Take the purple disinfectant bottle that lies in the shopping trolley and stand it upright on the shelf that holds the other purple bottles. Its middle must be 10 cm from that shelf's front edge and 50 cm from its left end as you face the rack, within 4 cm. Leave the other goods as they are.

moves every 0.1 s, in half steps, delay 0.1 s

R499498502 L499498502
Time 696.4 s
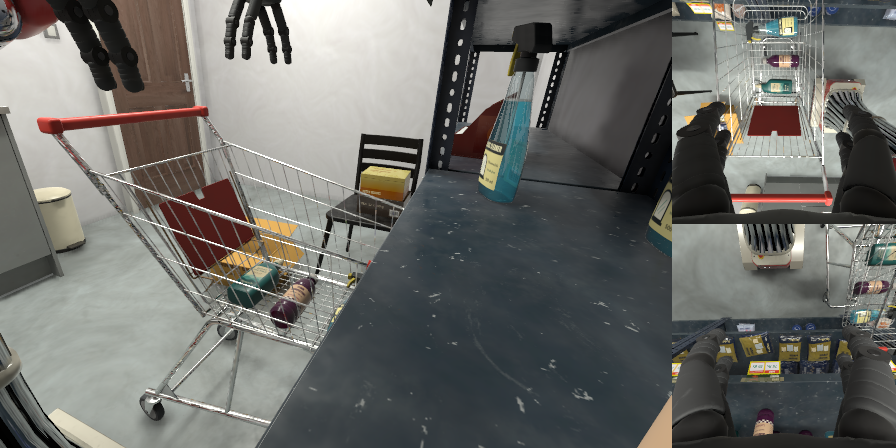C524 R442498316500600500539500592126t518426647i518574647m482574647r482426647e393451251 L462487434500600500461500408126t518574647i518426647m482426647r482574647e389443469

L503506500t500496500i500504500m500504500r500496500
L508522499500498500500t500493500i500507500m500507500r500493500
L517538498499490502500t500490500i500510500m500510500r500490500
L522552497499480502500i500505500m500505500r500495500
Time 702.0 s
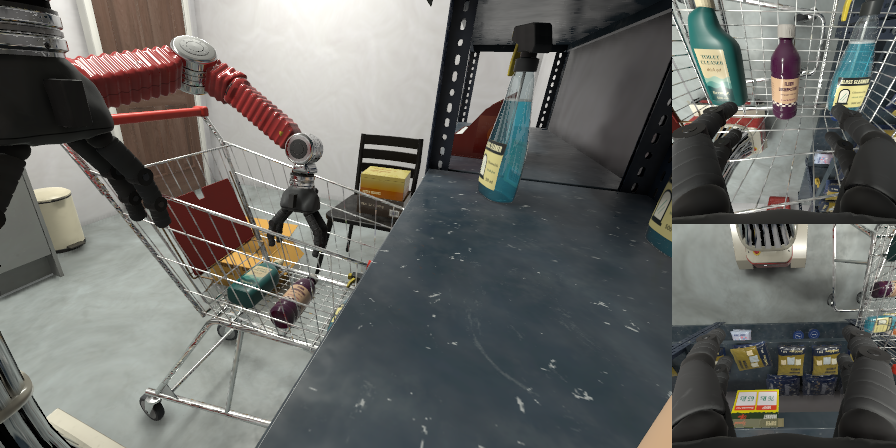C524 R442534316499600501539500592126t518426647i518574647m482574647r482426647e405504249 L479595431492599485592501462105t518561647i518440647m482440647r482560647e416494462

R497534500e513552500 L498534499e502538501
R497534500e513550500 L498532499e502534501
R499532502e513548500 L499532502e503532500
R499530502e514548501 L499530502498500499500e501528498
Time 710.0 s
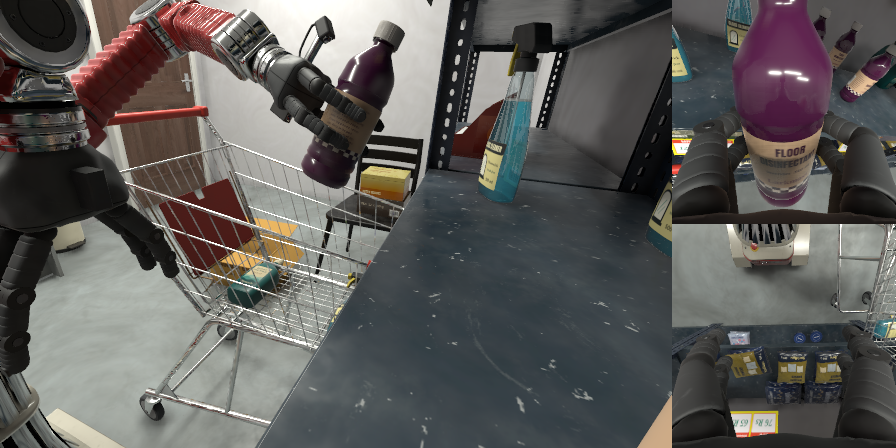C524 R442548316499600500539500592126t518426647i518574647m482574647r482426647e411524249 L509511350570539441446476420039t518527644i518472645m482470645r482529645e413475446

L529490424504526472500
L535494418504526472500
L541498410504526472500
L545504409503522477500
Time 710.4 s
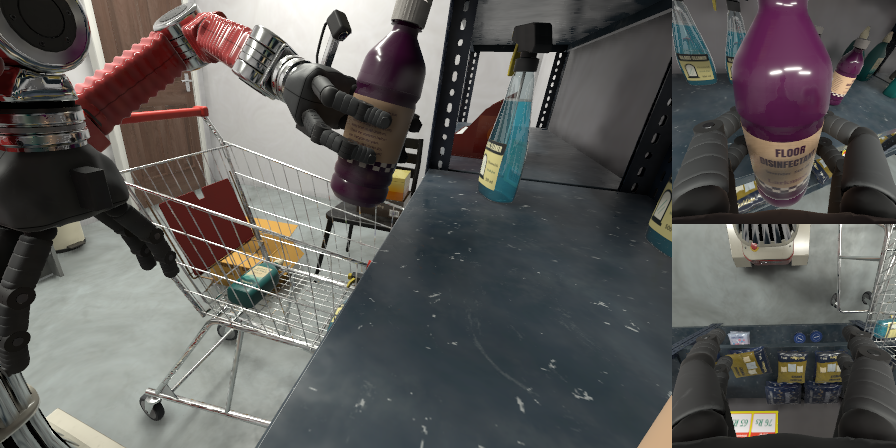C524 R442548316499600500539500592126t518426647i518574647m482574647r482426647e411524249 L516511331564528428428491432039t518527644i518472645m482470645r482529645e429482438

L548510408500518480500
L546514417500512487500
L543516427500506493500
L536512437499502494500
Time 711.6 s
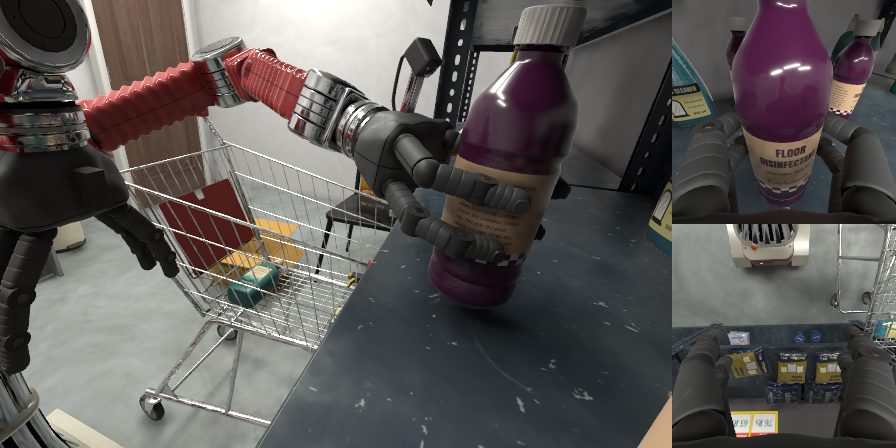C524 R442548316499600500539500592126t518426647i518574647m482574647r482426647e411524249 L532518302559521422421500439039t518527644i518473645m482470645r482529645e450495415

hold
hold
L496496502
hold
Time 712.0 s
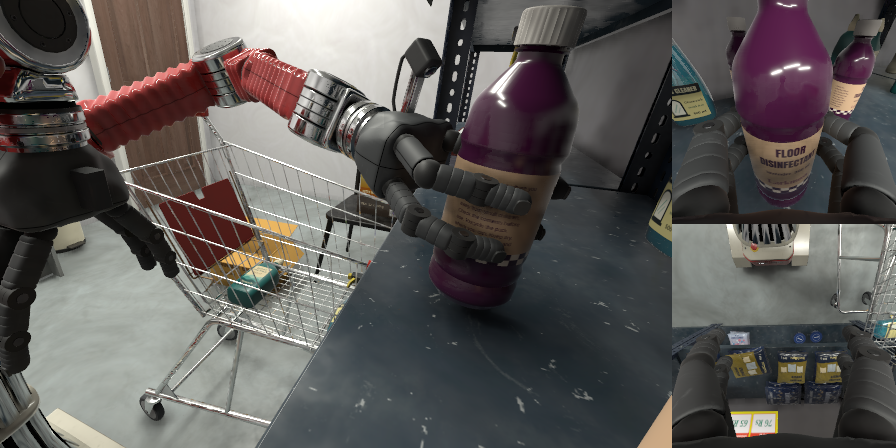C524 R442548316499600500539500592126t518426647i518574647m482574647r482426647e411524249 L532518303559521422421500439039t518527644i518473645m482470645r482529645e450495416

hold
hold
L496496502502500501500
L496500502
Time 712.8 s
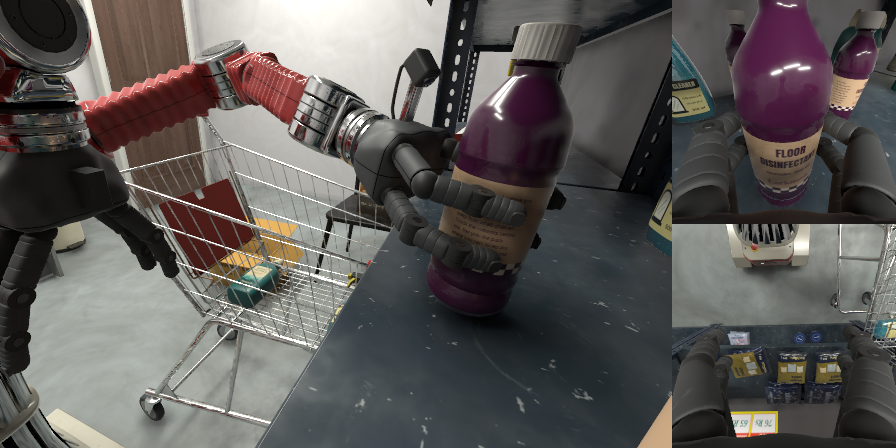C524 R442548316499600500539500592126t518426647i518574647m482574647r482426647e411524249 L532521303559522422421500439039t518527644i518473645m482470645r482529645e451497416

L497504500
L496508502
L496506502
L497506500
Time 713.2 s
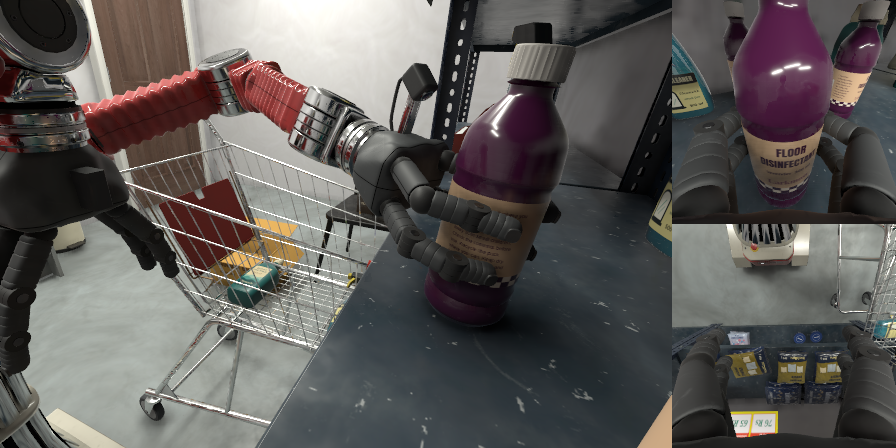C524 R442548316499600500539500592126t518426647i518574647m482574647r482426647e411524249 L532522303559521422421500439039t518527644i518473645m482470645r482529645e452500417

L497494500
hold
hold
hold
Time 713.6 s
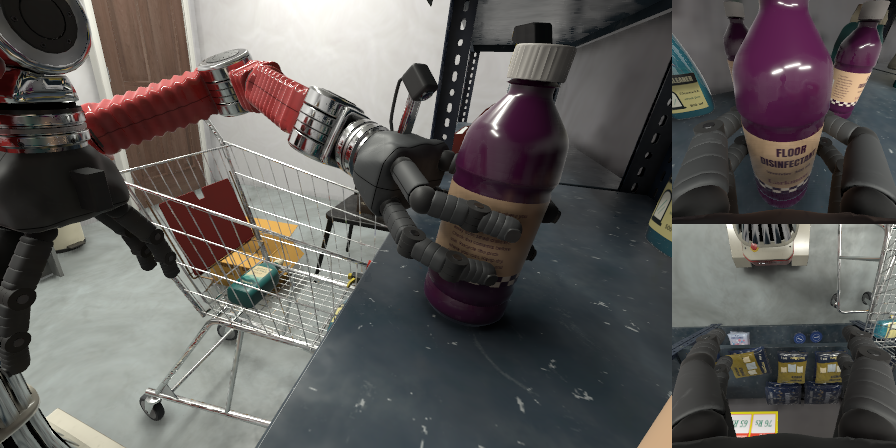C524 R442548316499600500539500592126t518426647i518574647m482574647r482426647e411524249 L532522303559521422421500439039t518527644i518473645m482470645r482529645e451499417

hold
hold
Lt500477493i500543478m500545477r500458480
L497496500t500489497i500523492m500524492r500478493
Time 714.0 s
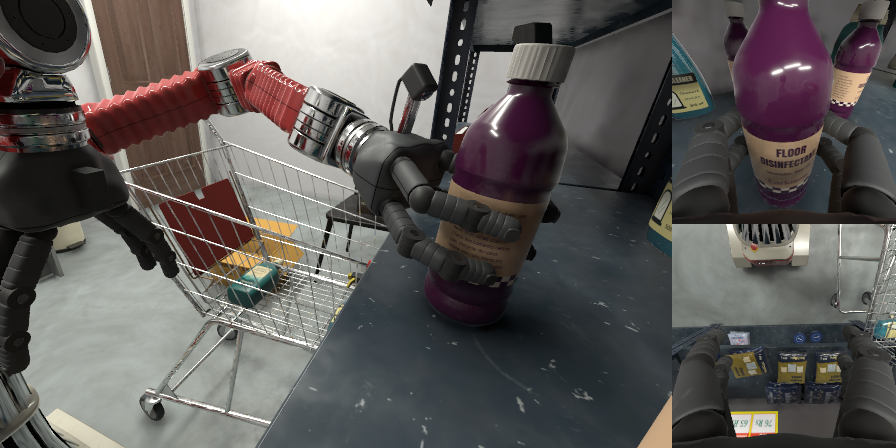C524 R442548316499600500539500592126t518426647i518574647m482574647r482426647e411524249 L532522303559521422421500439039t518527644i518473645m482470645r482529645e451499417

Lt500501500i500501500m500501500r500499500
Li500500501m500500501r500500501
Li500499500m500499500r500500501
L497498500500500500500t500501500r500501500
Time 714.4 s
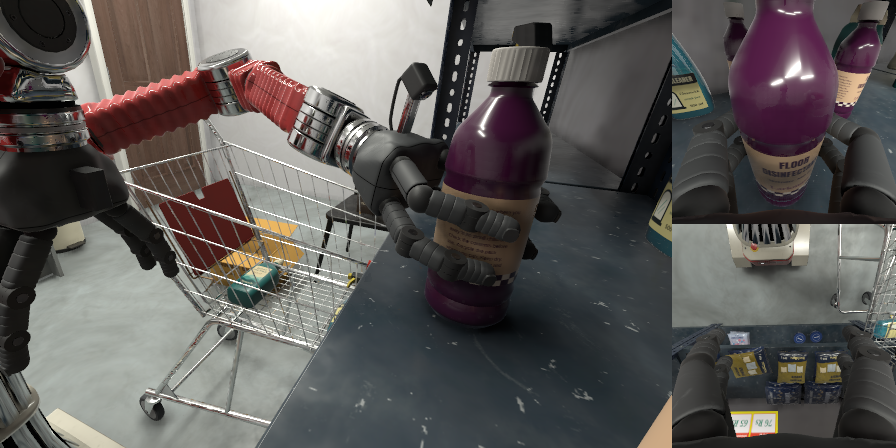C524 R442548316499600500539500592126t518426647i518574647m482574647r482426647e411524249 L532522303559521422421500439041t518529644i518472646m482469646r482530646e451499416

L499498502t500502500i500498500m500499500
Lt500506501i500494500m500495500r500506500
Lt500510501i500489500m500491500r500509500
Lt500513502i500486501m500488501r500512501
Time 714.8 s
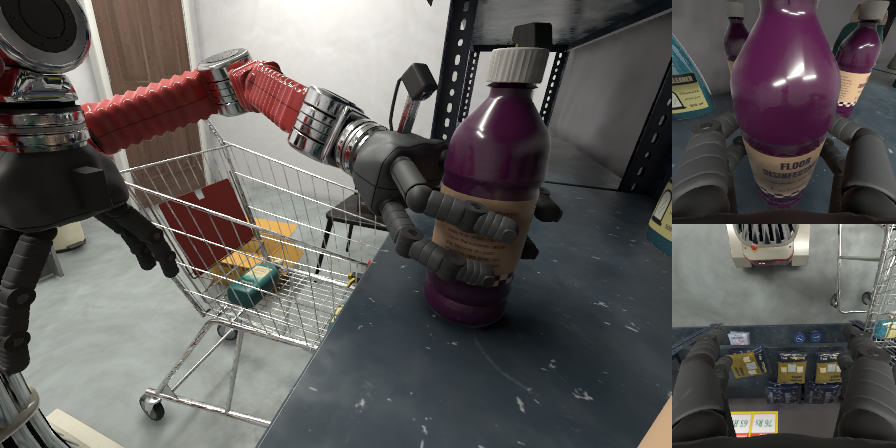C524 R442548316499600500539500592126t518426647i518574647m482574647r482426647e411524249 L532522303559521422421500439052t518535645i518467646m482465646r482534646e451499417

Lt500513501i500485501m500487501r500513501
Lt500512501i500487501m500488501r500513501
Lm500492500
hold
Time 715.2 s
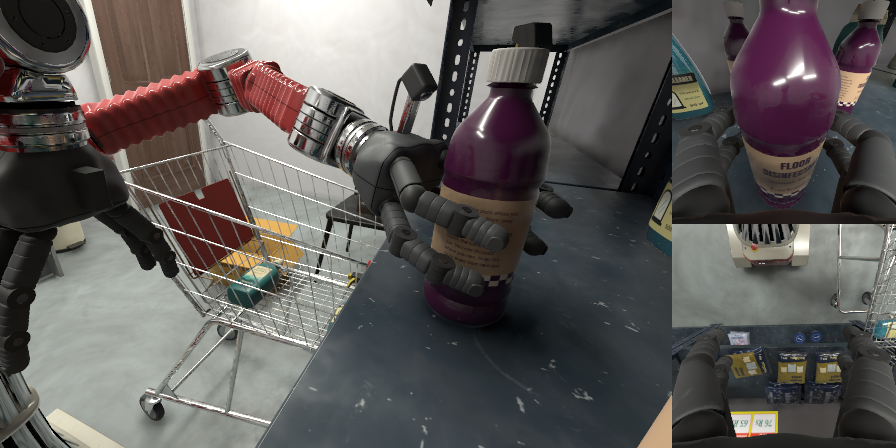C524 R442548316499600500539500592126t518426647i518574647m482574647r482426647e411524249 L532522303559521422421500439083t518550647i518451647m482451647r482549647e451499417

hold
L492496507
L484494518
L473490532
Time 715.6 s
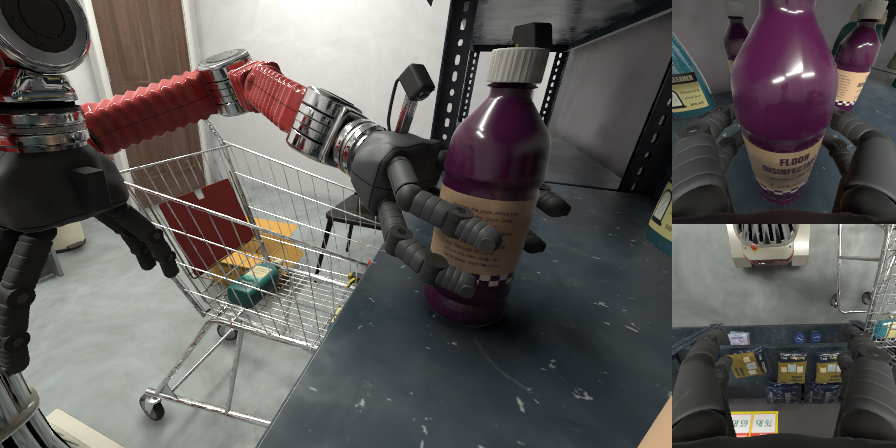C524 R442548316499600500539500592126t518426647i518574647m482574647r482426647e411524249 L530522304559521422421500439085t518551647i518450647m482449647r482551647e451500419

L465490546
L455490559
L449488567
L447488565
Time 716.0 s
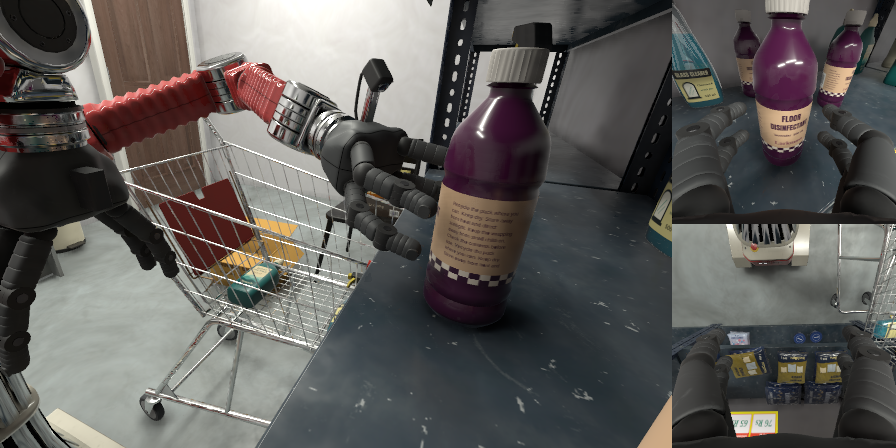C524 R442548316499600500539500592126t518426647i518574647m482574647r482426647e411524249 L521521316559521422421500439085t518551647i518450647m482449647r482551647e444500432

L453490557
L463492545
L474494530
L483496519
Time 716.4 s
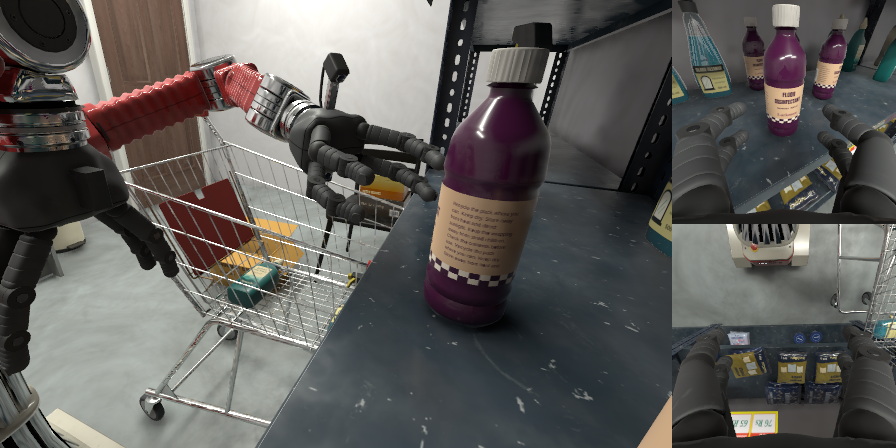C524 R442548316499600500539500592126t518426647i518574647m482574647r482426647e411524249 L513519327559521422421500439085t518551647i518450647m482449647r482551647e436500443

hold
hold
hold
hold
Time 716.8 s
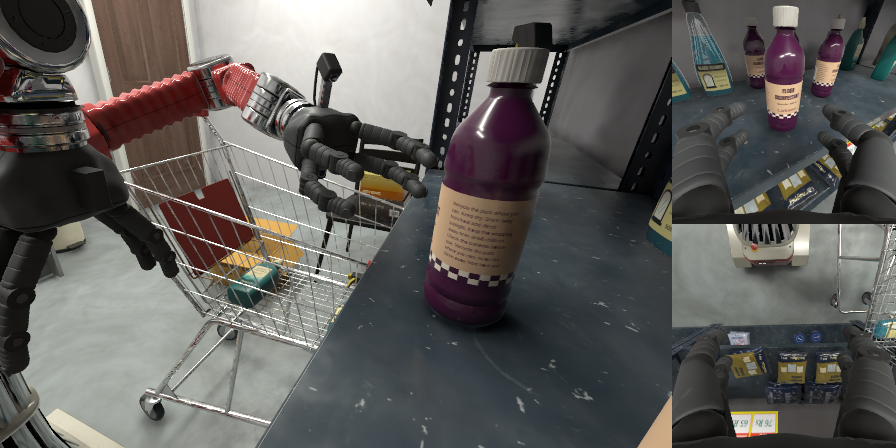C524 R442548316499600500539500592126t518426647i518574647m482574647r482426647e411524249 L513519327559521422421500439085t518551647i518450647m482449647r482551647e436500444

hold
hold
hold
hold
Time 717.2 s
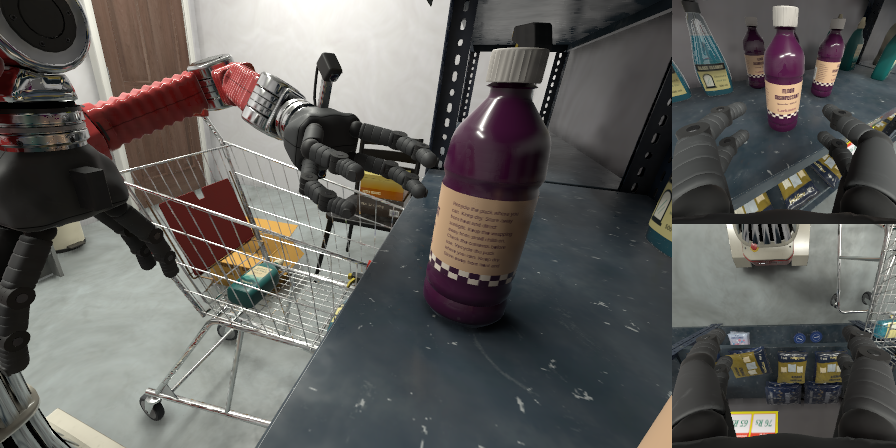C524 R442548316499600500539500592126t518426647i518574647m482574647r482426647e411524249 L513519327559521422421500439085t518551647i518450647m482449647r482551647e436500444

hold
hold
hold
hold
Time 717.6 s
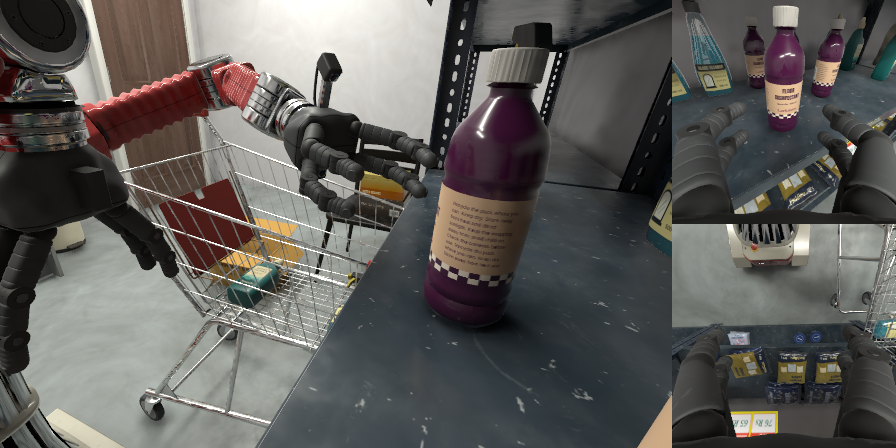C524 R442548316499600500539500592126t518426647i518574647m482574647r482426647e411524249 L513519327559521422421500439085t518551647i518450647m482449647r482551647e436500444

done
